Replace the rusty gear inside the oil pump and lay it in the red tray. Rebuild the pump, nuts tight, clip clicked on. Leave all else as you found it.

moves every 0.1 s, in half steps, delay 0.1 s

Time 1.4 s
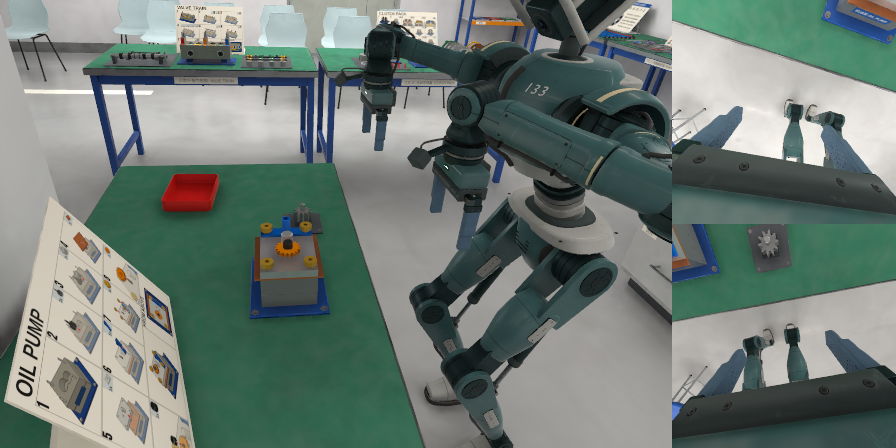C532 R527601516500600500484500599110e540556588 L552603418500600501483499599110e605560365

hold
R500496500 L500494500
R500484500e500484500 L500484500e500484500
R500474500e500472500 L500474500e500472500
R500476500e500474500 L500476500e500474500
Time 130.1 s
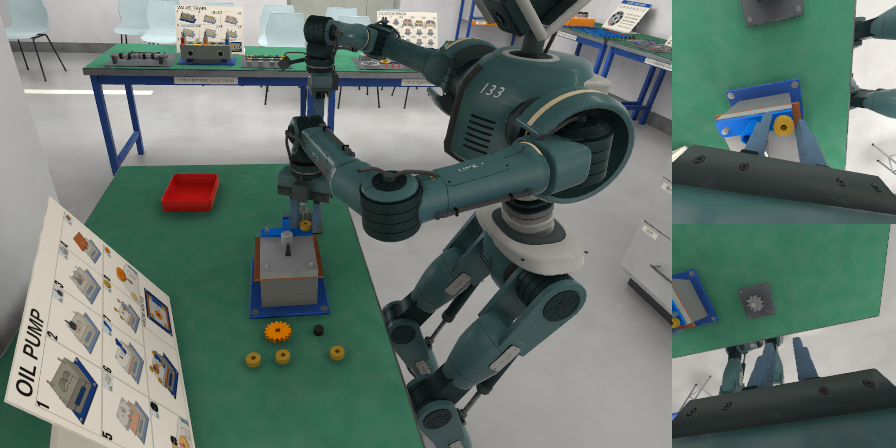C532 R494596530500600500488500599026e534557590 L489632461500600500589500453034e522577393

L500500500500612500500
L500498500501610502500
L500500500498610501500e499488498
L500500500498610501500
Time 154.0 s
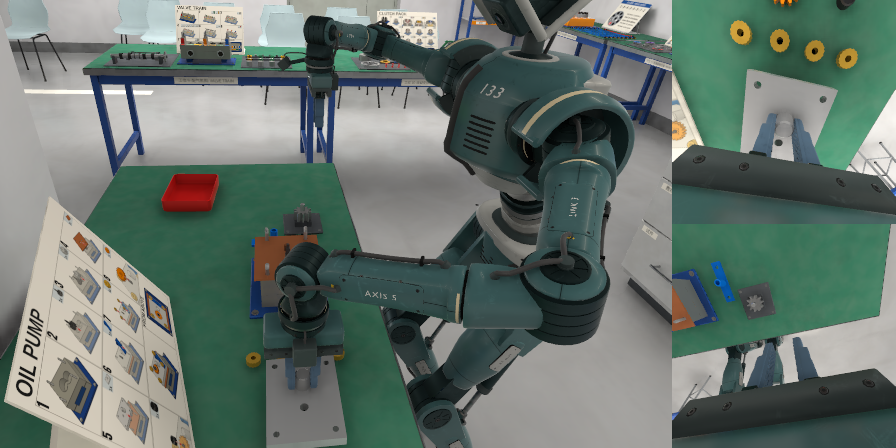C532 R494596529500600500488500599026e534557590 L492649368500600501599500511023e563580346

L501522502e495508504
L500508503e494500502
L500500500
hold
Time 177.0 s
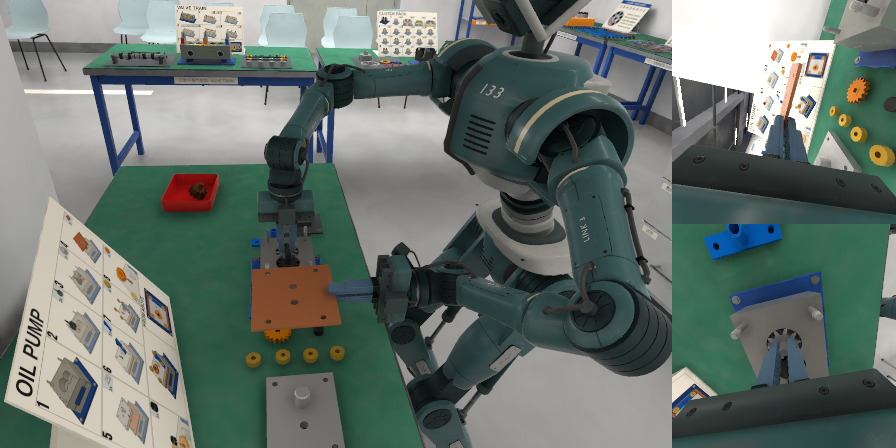C532 R479639450500600499599500511015e503571520 L501623397401500488500600499004e579587342

hold
R500498500
hold
hold
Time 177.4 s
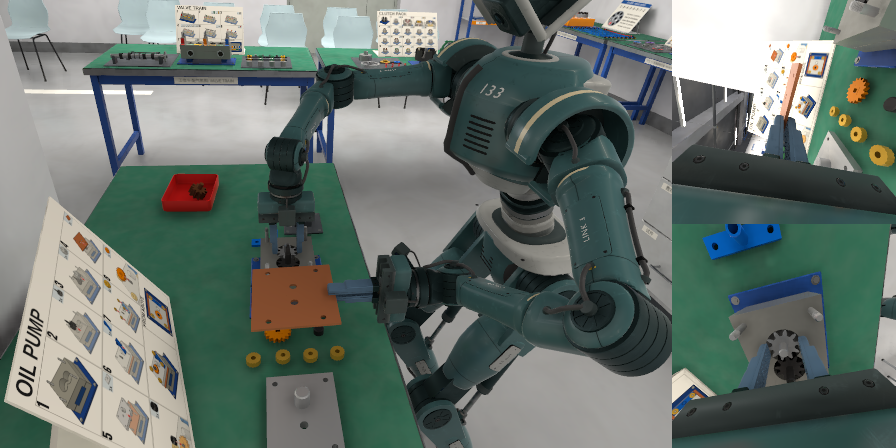C532 R479639450500600499599500511040e503571520 L501623397401500488500600499004e579587342

R500496500
R500482500
R500464500
R500440500
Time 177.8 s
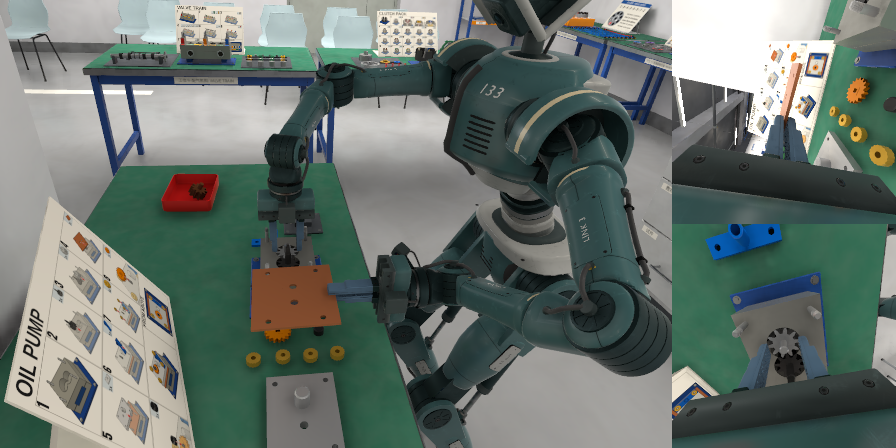C532 R479634450500600499599500511040e503569521 L501623397401500488500600499004e579587342

R501422504 L500496503
R501418520500496500500 L499496511
R507426542500492500500 L498496523
R513446573500486500500 L494494545
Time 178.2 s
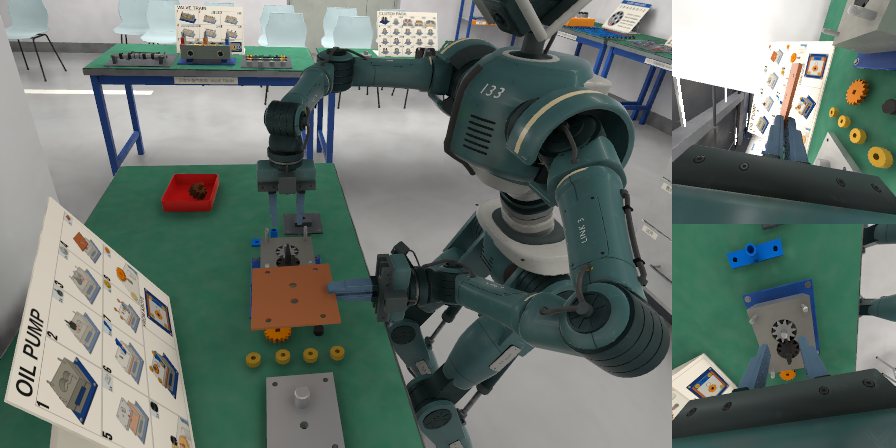C532 R479619455500600499599500514040e503561526 L500623399401500487500600499004e578588343

R515462598500482500500 L491494566
R517476609502480499500 L489496583e434550543
R518482611502480499500 L489498591500502506500
R520486612502478499500 L488496594
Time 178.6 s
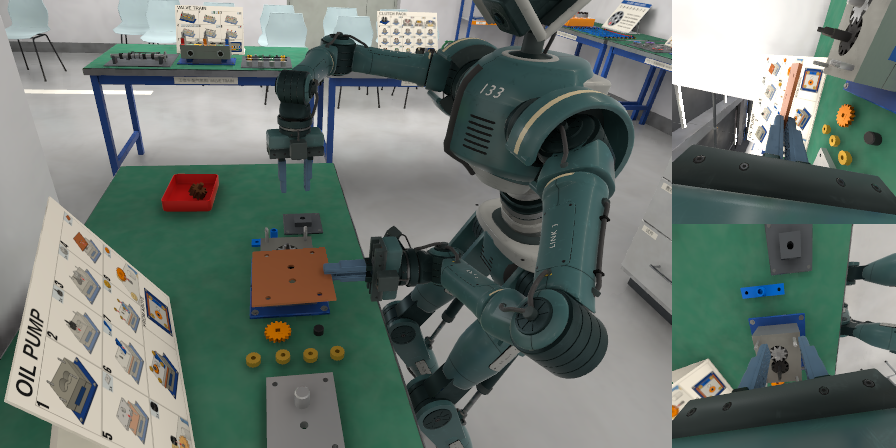C532 R483612477500600499596500528040e506557549 L498623415401500487500600500004e565599352

R519488615500478500500 L487496595
R520486612500480500500 L488494594e440546575
R518486611502480499500 L489496591e444540576
R517486612502478499500 L489500583e459536572
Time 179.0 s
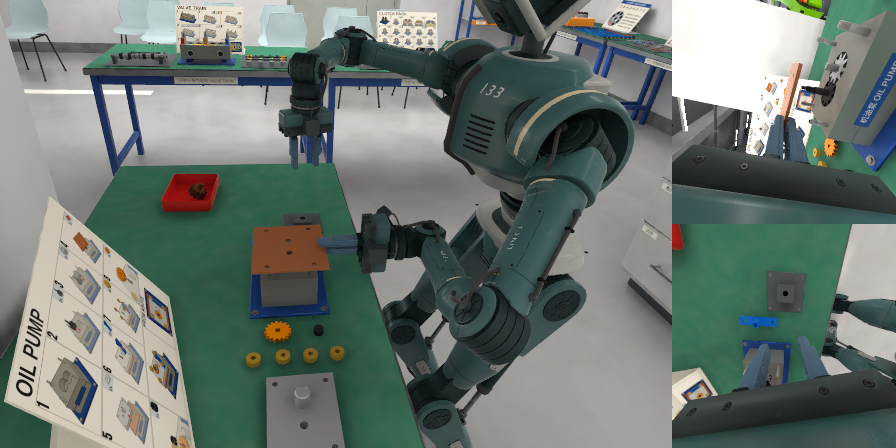C532 R488609501500600499590501543040e516557571 L496623436401500487500600500004e552610368

R517488612502478499500 L490506569e471528562
R518486608503480500500 L495512544498502504500
R517488596503482500500 L498518520
R512490569502488499500 L500520506
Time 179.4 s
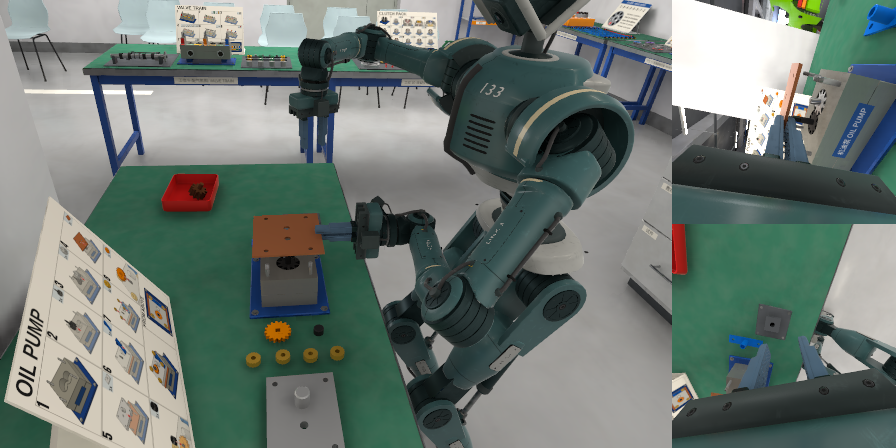C532 R492606524499600500583501556040e531558588 L494627446401500488500600499004e549615378

R506494544500492500500 L501518502
R503498521 L500510500
hold
R500500500502500499500 L500496500
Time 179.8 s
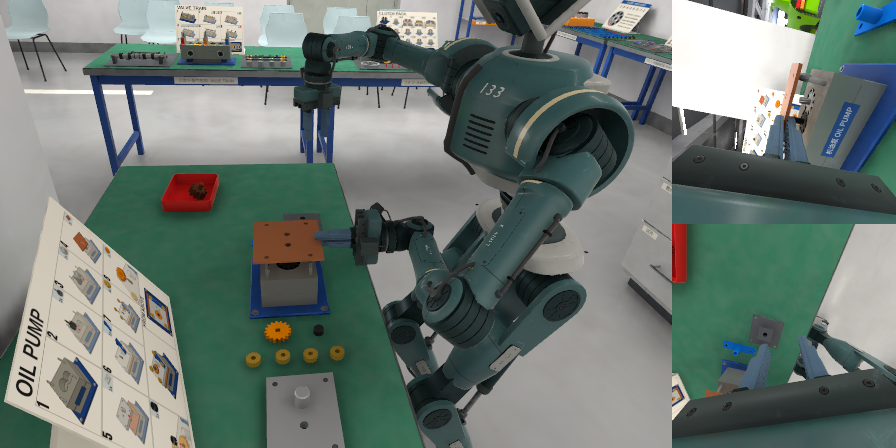C532 R493606530499600499581501559040e535559591 L494630447401500488500600499004e550616379

hold
hold
hold
L500494500
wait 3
L502496499500498506500
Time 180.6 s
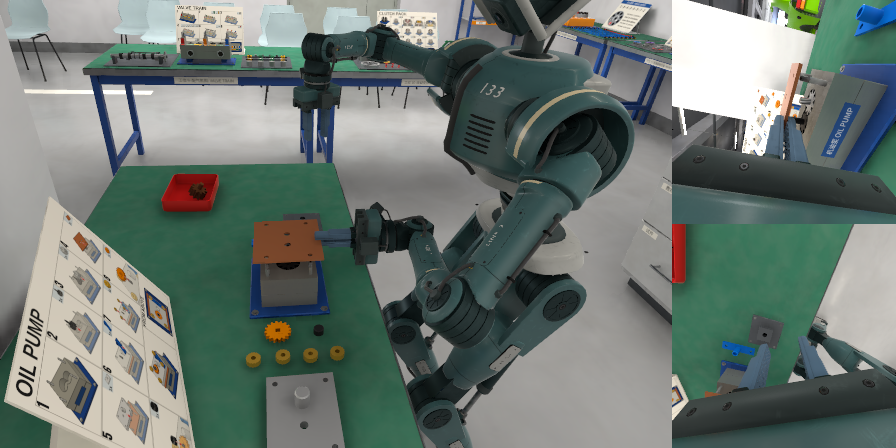C532 R492606530500600500581500559040e535559591 L494629446401500488500600499004e550616379

L502498499501498507500
L501504502
L501510502
L500514500
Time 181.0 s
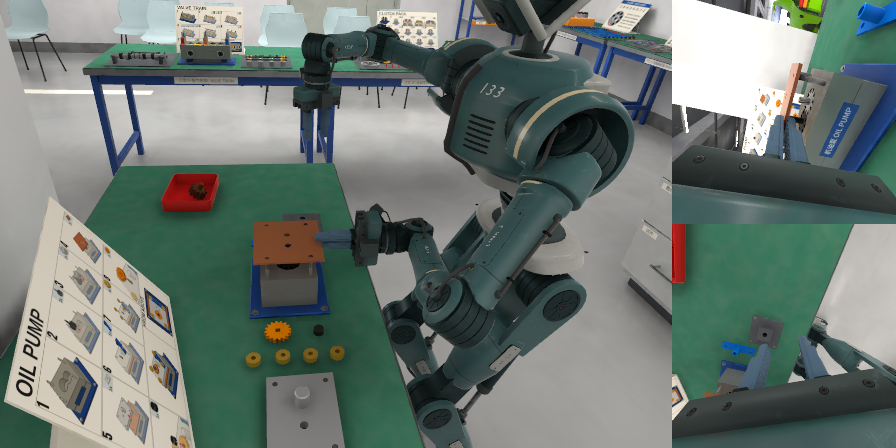C532 R492606530500600500581500559040e535559591 L494631446401499487499600500004e550617379

L500514500
hold
hold
hold
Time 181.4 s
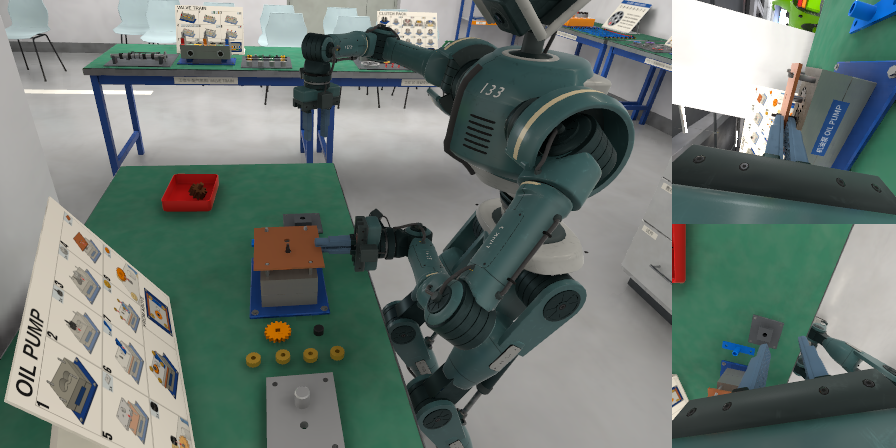C532 R492606530500600500581500559040e535559591 L494633446401499487499600500004e551618380

L500506500
L502514499
L503512500
L504508502
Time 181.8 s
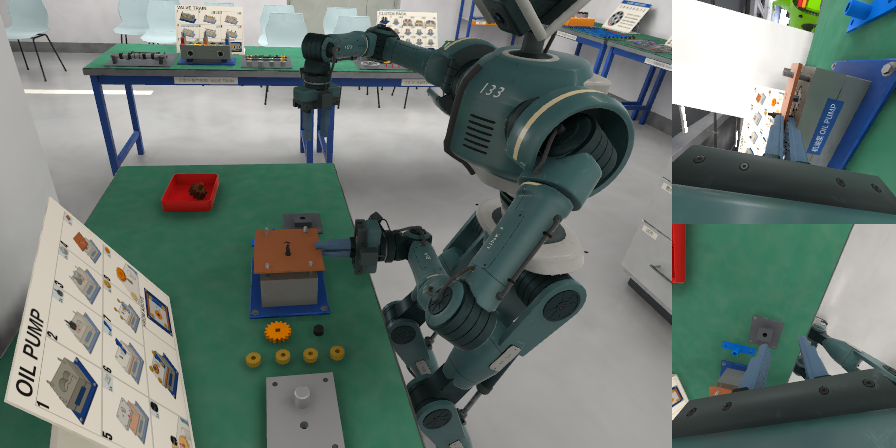C532 R492606530500600500581500559040e535559591 L494636446401498488498600500004e551618380

L504518502
L503522500e500504506
L503514500
hold
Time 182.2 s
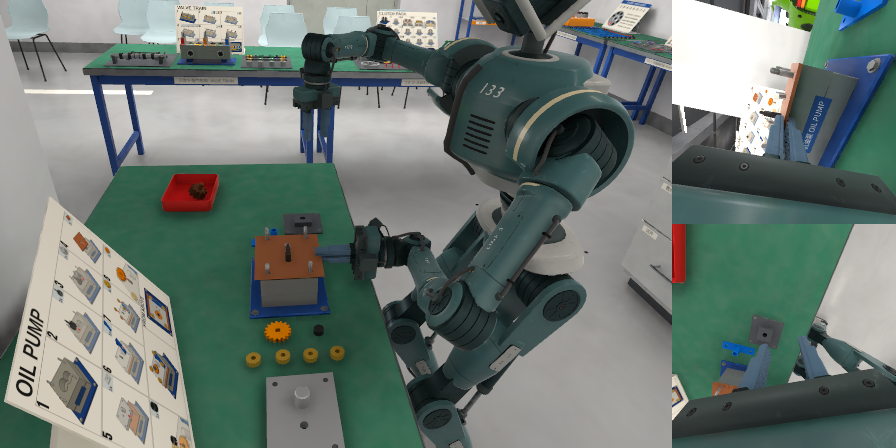C532 R492606530500600500581500559040e535559591 L495640446401498487498600500004e552619381

hold
L503502500499500498534
hold
hold
hold
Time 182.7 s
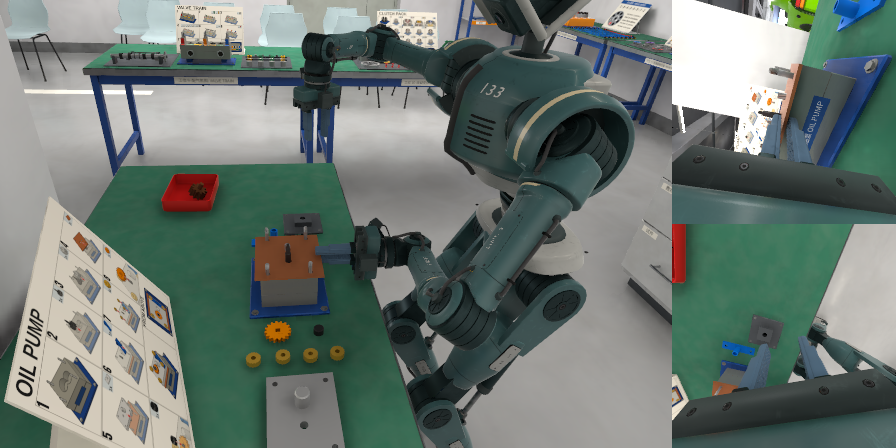C532 R493606530500600500581500559040e535559591 L495640447401499488499600500023e552619381

hold
L500500500
hold
hold
L506500500
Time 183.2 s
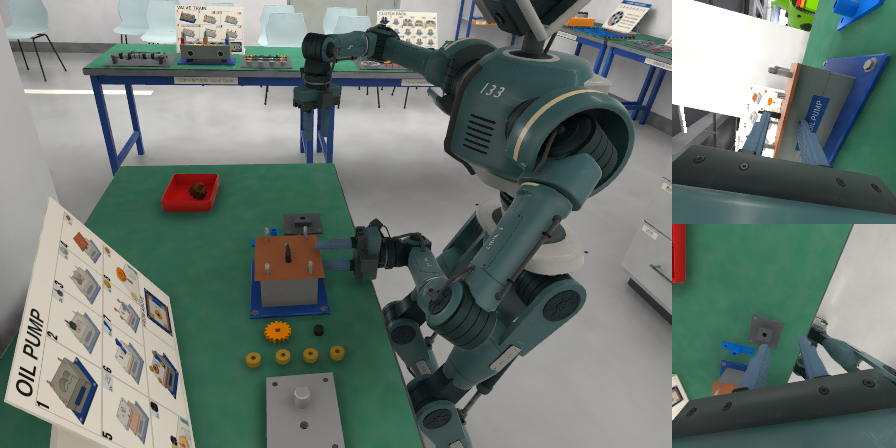C532 R492606530500600500581500559040e535559591 L495640447401499488499600500038e552619381

L520498502501500502500
L527490504
L525476502
L517462499500500497500e515504487
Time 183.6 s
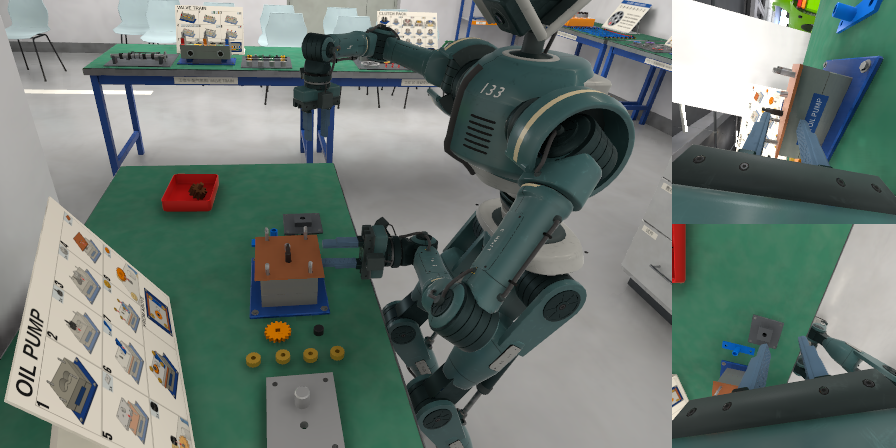C532 R492606530500600500581500559040e535559591 L500637447401498488498600500038e553620380

L507448489500500494500e515496477
L496450464503500482500
L487470432504500462500
L483492409507500449500
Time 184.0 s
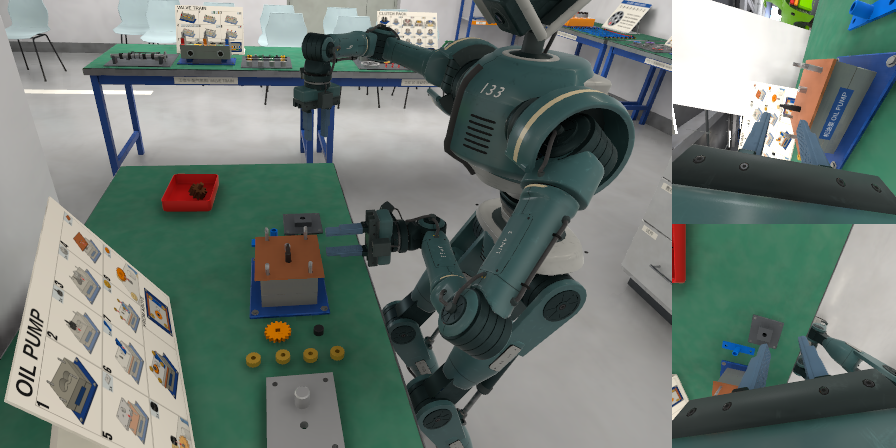C532 R492606530500600500581500559040e535559591 L499629439402514488514599502038e556615371

L484506398507500444500
L487516398506500442500
L488518397506500439500e539400419
L491518397509500440500e542400432
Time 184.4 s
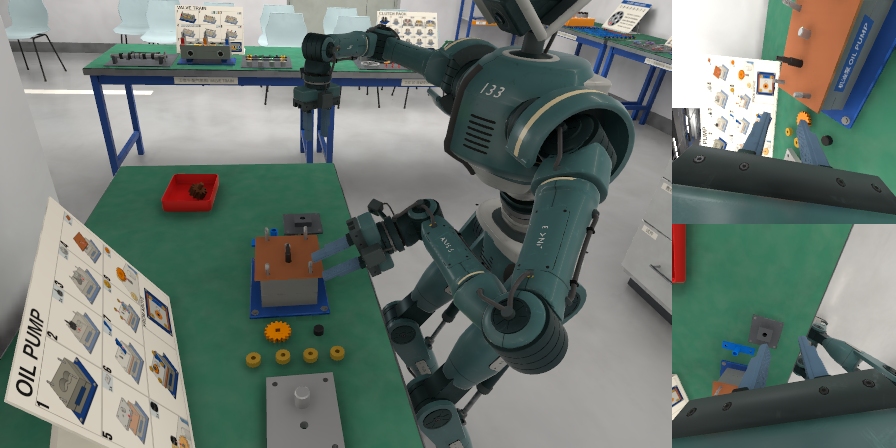C532 R492606530500600500581500559040e535559591 L496631417417555489555584506038e564596351

L493516396509498440500
L493516396508498438500
L493512396509500440500
R500500500 L495510396509500440500
